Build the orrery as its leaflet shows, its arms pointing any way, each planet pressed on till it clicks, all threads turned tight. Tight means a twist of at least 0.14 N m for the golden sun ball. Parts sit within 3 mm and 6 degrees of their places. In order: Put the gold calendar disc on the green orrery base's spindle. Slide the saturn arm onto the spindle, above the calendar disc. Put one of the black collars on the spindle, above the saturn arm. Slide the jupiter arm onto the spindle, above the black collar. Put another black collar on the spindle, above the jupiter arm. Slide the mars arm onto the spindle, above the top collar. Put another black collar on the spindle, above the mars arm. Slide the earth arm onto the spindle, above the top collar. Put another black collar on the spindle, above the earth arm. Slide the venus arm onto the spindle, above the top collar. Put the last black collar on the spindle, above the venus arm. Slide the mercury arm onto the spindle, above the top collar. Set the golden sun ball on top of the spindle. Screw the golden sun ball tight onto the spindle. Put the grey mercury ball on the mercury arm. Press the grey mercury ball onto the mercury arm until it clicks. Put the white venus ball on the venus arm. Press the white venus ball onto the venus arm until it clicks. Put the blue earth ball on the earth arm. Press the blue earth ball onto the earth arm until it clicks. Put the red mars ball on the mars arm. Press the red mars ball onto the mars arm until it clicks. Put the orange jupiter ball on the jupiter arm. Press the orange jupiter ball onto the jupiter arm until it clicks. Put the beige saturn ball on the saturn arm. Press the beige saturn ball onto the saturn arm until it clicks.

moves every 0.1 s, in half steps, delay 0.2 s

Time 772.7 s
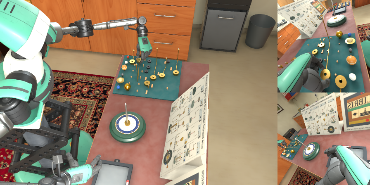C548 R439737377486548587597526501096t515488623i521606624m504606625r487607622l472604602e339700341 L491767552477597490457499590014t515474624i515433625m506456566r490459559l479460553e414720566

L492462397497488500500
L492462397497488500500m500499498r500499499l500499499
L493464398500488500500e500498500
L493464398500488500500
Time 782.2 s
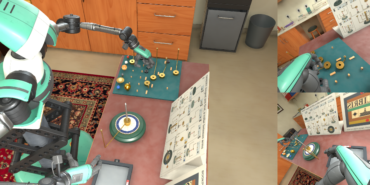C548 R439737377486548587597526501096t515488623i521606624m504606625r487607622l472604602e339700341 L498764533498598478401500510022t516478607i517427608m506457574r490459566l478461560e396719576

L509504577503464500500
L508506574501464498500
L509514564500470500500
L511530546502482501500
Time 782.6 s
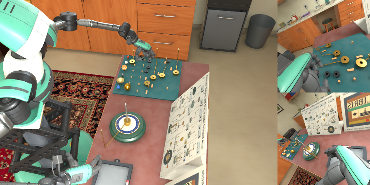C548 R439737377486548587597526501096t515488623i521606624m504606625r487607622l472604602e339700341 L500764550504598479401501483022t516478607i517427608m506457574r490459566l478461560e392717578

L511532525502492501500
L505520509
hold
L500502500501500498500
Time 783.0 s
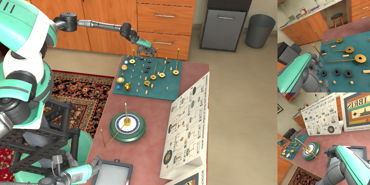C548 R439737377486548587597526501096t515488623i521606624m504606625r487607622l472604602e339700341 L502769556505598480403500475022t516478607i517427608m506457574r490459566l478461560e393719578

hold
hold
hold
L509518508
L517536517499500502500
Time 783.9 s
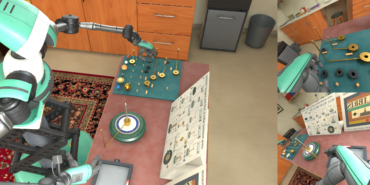C548 R439737377486548587597526501096t515488623i521606624m504606625r487607622l472604602e339700341 L506776560504598479403499475022t516478607i517427608m506457574r490459566l478461560e396722575

L500518500t501496499i501504499m500500499r500500499l501500499
Lt501492498i501507497m500500497r500500497l501500497
Lt500500501i500499500m500500501r500500501l501500500
Lt500502501i499497501m500500501r500500501l500500501
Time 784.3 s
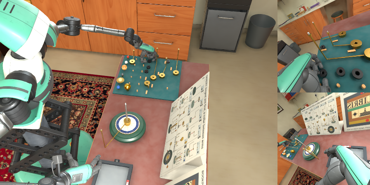C548 R438737377486548587597526501096t515488623i521606624m504606625r487607622l472604602e339699341 L506780560505598480403500475016t517476606i517432607m506457574r490460566l479461559e397723574

Lt499505502
Lt500498501i500504501
L497506500
L497504500
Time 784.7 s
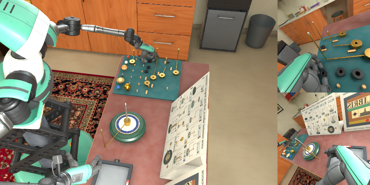C548 R439737377486548587597526501096t515488623i521606624m504606625r487607622l472604602e339700341 L507781560505598480403500475015t517474605i517431607m506457574r490460566l479461559e397723574

Lt501497500i501505500
Lt500497500
Lt500497500
Lt500501500i500501499
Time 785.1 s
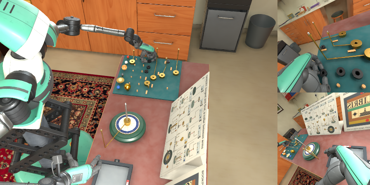C548 R439737377486548587597526501096t515488623i521606624m504606625r487607622l472604602e339700341 L506780560505598480403500475010t518471606i518436608m506457574r490460566l479461559e397723574

Lt500498499i500503498m500500499r500500498l500500499
Lt500497498i500505497m500500497r500500497l501500497
Li501504498
L500496500t500496499i501505498m500500497r500500497
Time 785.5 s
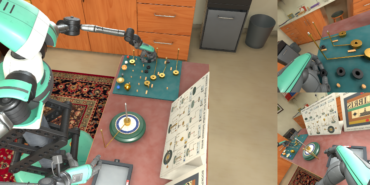C548 R439737377486548587597526501096t515488623i521606624m504606625r487607622l472604602e339700341 L506781560505598480403500475009t518471606i518437607m506457573r490460565l478461559e397723574

L500478500t500498500i501504499m500500497r500500497l500500498
L494456492498502499500t499499500i500503499m500500497l500500498
L476438475498506499500m500500497r500499498
L460434457500512500500l500499499
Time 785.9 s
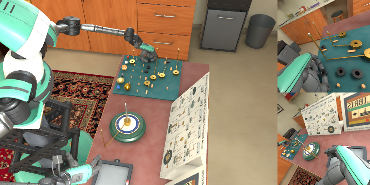C548 R439737377486548587597526501096t515488623i521606624m504606625r487607622l472604602e339700341 L506777560505598480403500475008t518470606i518437608m506457569r490460561l479461556e396721575

L449440442500516500500t500499499
L445448431500520500500i501504499
L446450427499520502500t500498499m500499499r499499499l500500499
L449450424499522502500i501505498
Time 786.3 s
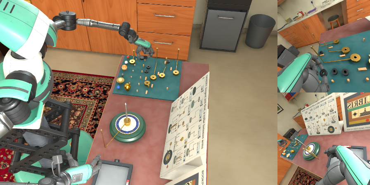C548 R439737377486548587597526501096t515488623i521606624m504606625r487607622l472604602e339700341 L498764550504598480401501484008t518470606i518437608m506457567r490459560l479460554e389714580

L450450422499522502500t500497499m500499498r500499498l500499498
L453452419499522502500t500497498i501505497m500499498r500499498
L458454416499522502500m500500497r500499498l500499498
L463456413500522500500m500500498r500499498
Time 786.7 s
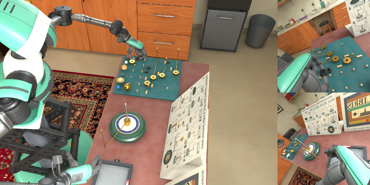C548 R439737377486548587597526501096t515488623i521606624m504606625r487607622l472604602e339700341 L487753534501598479400500499009t518470606i518437608m506455566r490458559l478459553e386710582

L467456411500524500500
L471460409499524502500e541514485
L477464406499524502500e552518478
L482466402500524500500
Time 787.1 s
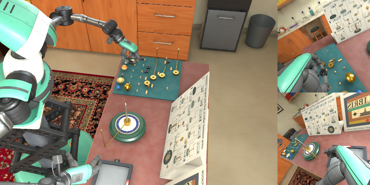C548 R439737377486548587597526501096t515488623i521606624m504606625r487607622l472604602e339700341 L479743515497598480401500516008t518469606i518437608m506455563r490457556l478458551e391712580

L488468399500524500500
L493474398500524500500t499498499i500505498
L500476399500526500500t499500500i500504499m500500501
L506480399500524500500i500503499m500500502r500501502l501501502
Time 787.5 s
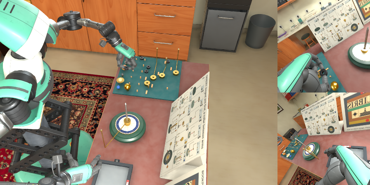C548 R439737377486548587597526501096t515488623i521606624m504606625r487607622l472604602e339700341 L475736494493598480406500533008t518469606i518437608m506455563r490457556l478458551e406718572

L512486398499524502500m500501503r500501503
L517488397500524500500m500501503r500501503l501501503
L523492397498522499500
L523496400498522499500e558488423
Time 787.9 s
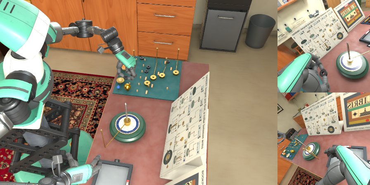C548 R439737377486548586597526501096t515488623i521606624m504606625r487607622l472604602e339699341 L477731472489598482413499550009t518470607i518437608m506456566r490458559l479459553e423720557

L522500404498520499500t500498499i501504498
L513502415498516499500m500500499r500500499l500500499
L495506437t500497498i501505497m500499498r500500498l500499498
L485508462498502499500
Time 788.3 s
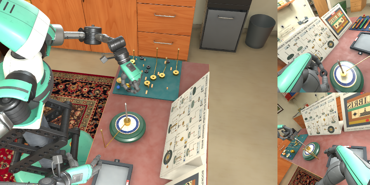C548 R439737377486548587597526501096t515488623i521606624m504606625r487607622l472604602e339699341 L482730451486598484422499563008t518470607i518437608m506456567r490458560l479460554e434718541

L489506485i501505498m500499498r500499498l500499498
Lt499499499i500503498m500500499
Li500503499m500500501r500500501l500500501
L500502500m500501502l501501502
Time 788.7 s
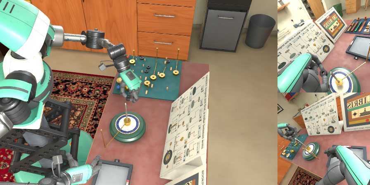C548 R439737377486548587597526501096t515488623i521606624m504606625r487607622l472604602e339699341 L480731444486598484424500565009t518470606i518437608m506455565r490458558l478459552e435719538

L497502495m500501503r500501502
L487504484
L483506480
L486510486
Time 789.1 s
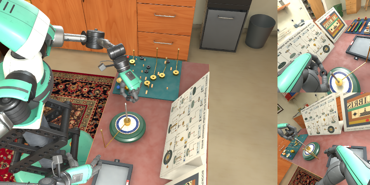C548 R439737377486548587597526501096t515488623i521606624m504606625r487607622l472604602e339699341 L480731443486598483424500565008t517470606i518437608m506456567r490458559l479460554e435719537

L492510494
L497510497
L500510500
L500512500
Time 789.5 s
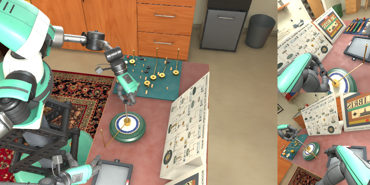C548 R439737377486548587597526501096t515488623i521606624m504606625r487607622l472604602e339699341 L477733440486598483424500565008t517470606i518437608m506456568r490458559l479460554e435720536

L500510500
hold
hold
hold
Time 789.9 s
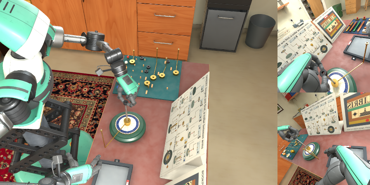C548 R439737377486548587597526501096t515488623i521606624m504606625r487607622l472604602e339699341 L477735440486598483424500565008t517470606i518437608m506456568r490458559l479460554e435721536

L500518500497500503500
L500534500492500506500
L500546503485500511500
L500550503482500516500
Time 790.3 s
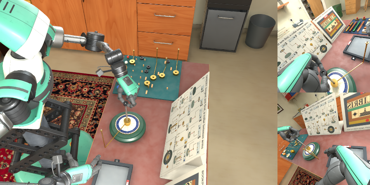C548 R439737377486548587597526501096t515488623i521606624m504606625r487607622l472604602e339699341 L477738440484597481424500565008t517470606i518437608m506456568r490458559l479460554e433723537

L502560501487500513500
L502566501492500506500
L502568501
L500568500
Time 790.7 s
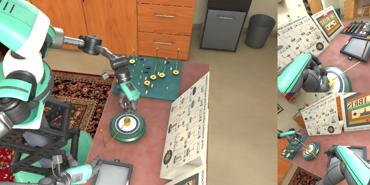C548 R439737377486548587597526501096t515488623i521606624m504606625r487607622l472604602e339699341 L477750440476593472424500565008t517470606i518437608m506456568r490458559l479460554e428731539

L500564500
L502558501
L502544501e495506503
L500528500t500499500r500500501l500500501
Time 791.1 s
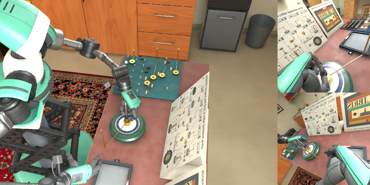C548 R439737377486548587597526501096t515488623i521606624m504606625r487607622l472604602e339699341 L477763440476593472424500565008t517470606i518437608m506456568r490458559l479460554e424736539

L500514500t500499500i500501500r500500501
L500504500t500501500i500499500r500500499l500500499
Lt500502500i500498500r500500499l500500499
Lt500503500i500497500
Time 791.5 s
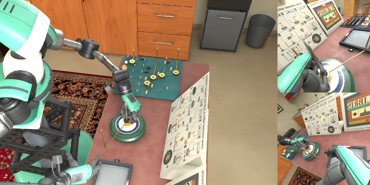C548 R439737377486548587597526501096t515488623i521606624m504606625r487607622l472604602e339699341 L477766440476593471424500565008t518470606i518437608m506456568r490458560l479460554e424736539

L500500500t499503500i499497500
L500494500t499505500i499494500m500500501r500500501l500500501
L500486500m500500504r500501503l500500503
L498480499t500502500m500500505r500502503
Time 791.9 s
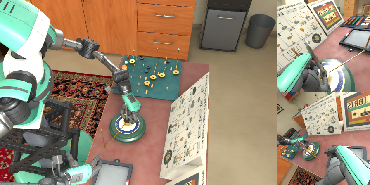C548 R439737377486548587597526501096t515488623i521606624m504606625r487607622l472604602e339699341 L477766440476593472424500565014t517474606i517433608m506456568r490458559l478460554e424736539

L498486499m500500505r500502503l500500503
L500496500r500501503
Ll500500502
Li500501500m500500501
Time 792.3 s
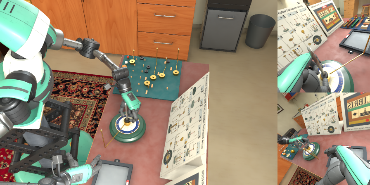C548 R439737377486548587597526501096t515488623i521606624m504606625r487607622l472604602e339699341 L477763440476593471424500565018t517476606i517430608m506457574r491461564l478460558e425735539

Lr500499502l501501502
Lt500502504i499497506
Lt501511513i498485514
Lt502524517i498472516
Lt501531513i499470509
Lt500526505i501480502
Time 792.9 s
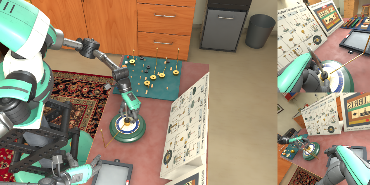C548 R439737377486548587597526501096t515488623i521606624m504606625r487607622l472604602e339699341 L477763440476593471424500565036t518487619i515415622m506457574r491460566l479461560e425735539

Lt497514500i501492499
Lt497505499
hold
L502500501t499494501i500501500
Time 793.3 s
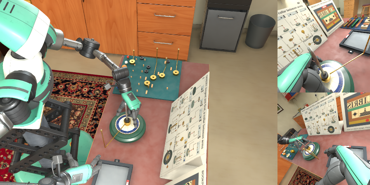C548 R439737377486548587597526501096t515488623i521606624m504606625r487607622l472604602e339699341 L477763440476593471424500565071t516512623i515395624m506457574r491460566l479461560e425735539

L511496515t499487501i500507501
L524492530i500512501
L533492551t500487500i500516501
L537492565t500487500i500514500
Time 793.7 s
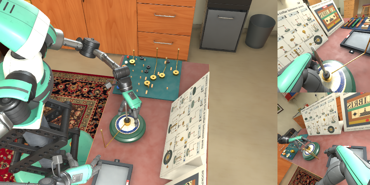C548 R439737377486548587597526501096t515488623i521606624m504606625r487607622l472604602e339699341 L479762443476593472424500565057t515501624i515402625m506457574r491460566l479461560e425734541

L536494579t500486500i500513500
L534498591t500493500i500506500
L529500597t500495500i500505500
L528500598
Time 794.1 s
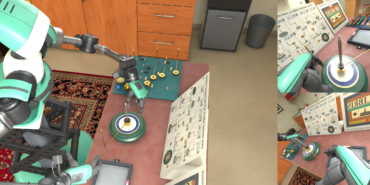C548 R439737377486548587597526501096t515488623i521606624m504606625r487607622l472604602e339699341 L487760460476593471424500565034t515487624i515418625m506457574r491460566l479461560e422731548

L529500597t500501500i500501500
L529502597t500501500i500501500
L529502597t500496500i500506500m500500499r499500499l500500499
L531500598t500501500i499500500m499500500r499500500l500501500
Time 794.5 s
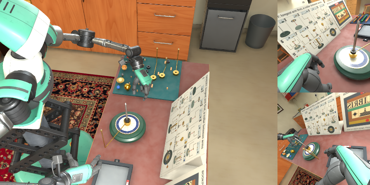C548 R439737377486548587597526501096t515488623i521606624m504606625r487607622l472604602e339699341 L493760480476593471424500565033t515486624i515420625m506457574r491460566l479461560e418729556

L531500598t500495500i500504500m500500499r500500499l500500499e495478522
L529500597t499500500i500499500m500500501r500500501l500500501
L529502597502500501500t500499500
L529502597t500501500
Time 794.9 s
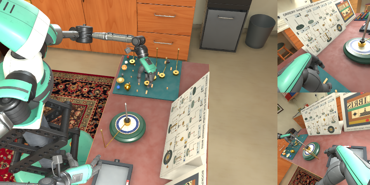C548 R439737377486548587597526501096t515488623i521606624m504606625r487607622l472604602e339699341 L499759502476593471424500565028t515483624i515424625m506457574r490460565l479461559e416725561

L529502594i500499500
L528504588
L526518563
L520532529
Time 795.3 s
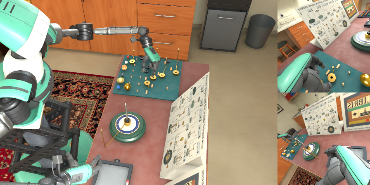C548 R439737377486548587597526501096t515488623i521606624m504606625r487607622l472604602e339699341 L505760522476593471424500565030t515484624i515422625m506457575r490460566l479461560e418722561

L511530509
hold
hold
hold
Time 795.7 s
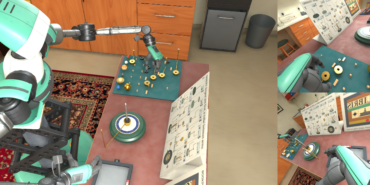C548 R439737377486548587597526501096t515488623i521606624m504606625r487607622l472604602e339699341 L508764526476593472424500565030t515484624i515422625m506457575r490460566l479461560e420723558

L508520496
L516540493
L518548491
L515544494500500500500t500498500i500502500
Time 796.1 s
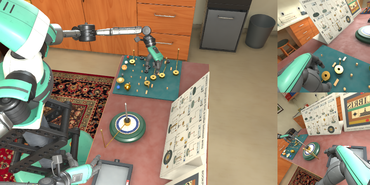C548 R439737377486548587597526501096t515488623i521606624m504606625r487607622l472604602e339699341 L510768525476593472424500565030t515484624i515422625m506457575r490460566l479461560e422723556

L508538496t500496500i500504500m500500499r500500499l500500499
L503530500t500498500i500502500
L500520500t500496500i500503500
Lt499500500i500499500
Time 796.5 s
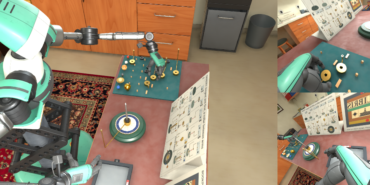C548 R439737377486548587597526501096t515488623i521606624m504606625r487607622l472604602e339699341 L512776525476593471424500565026t515482624i515425625m506457574r490460566l478461559e425725551

Lt499500500m500500501
Li500499500
Lt499498500i500503500
L498504499t499495500i500505500
L498502499
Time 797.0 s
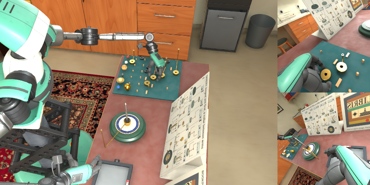C548 R439737377486548587597526501096t515488623i521606624m504606625r487607622l472604602e339699341 L512776525476593472424500565026t516482624i515425625m506457575r490460566l478461559e425724551

Li500505500
Lt500495500i500505500
L500502500t500495500
Lt500495500i500505500
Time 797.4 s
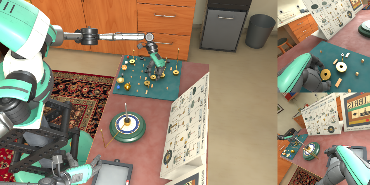C548 R439737377486548587597526501096t515488623i521606624m504606625r487607622l472604602e339699341 L512776525476593472424500565021t515479625i515431625m506457575r490460566l478461559e425725551

L500502500t499495500i499500500
Lt500495499i500505499
Lt501485496i502515496m500500497r500500498l501500498
Lt502476492i504524491r500500497
Lm500500497l501499497
Lt501485496i502515496m500500497r500500497
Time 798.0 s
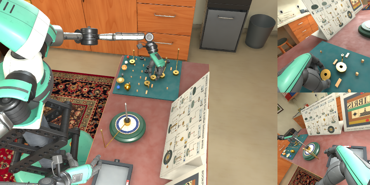C548 R439737377486548587597526501096t515488623i521606624m504606625r487607622l472604602e339699341 L512776524476593472424500565015t516475624i515433625m506457573r490460565l479461558e424725552

Lt501489497i501510497m500500497r500500497l501500498
L500498500m500500497l500500498
L500482500i501511497m500500497r500500497l500500498
L498460496m500500497l500500498
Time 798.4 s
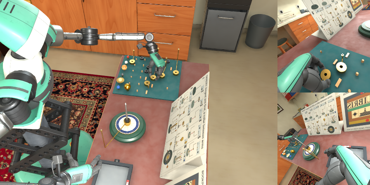C548 R439737377486548587597526501096t515488623i521606624m504606625r487607622l472604602e339699341 L512776524476593472424500565015t516475624i516433625m506456569r490460561l479460555e424725552

L490444474e487486528
L481438448t501487497i502513497m500500497r500499498l500499498e481490529
L473442426t501484496i502515496m500500497e482496522
L469446415t501481495i502518494m500499498
